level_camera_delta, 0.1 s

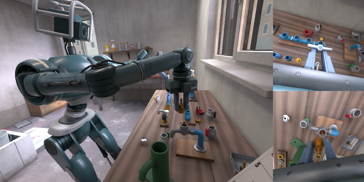R 167 230 487, -1 100 0, 99 1 16, 27. L 175 159 789, 68 71 -21, -30 0 -96, 16. Base. Camera 1222, -2 28 96, 100 9 0

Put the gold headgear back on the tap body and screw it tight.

R514501501500499499473 L500500500500500500484 B500500500
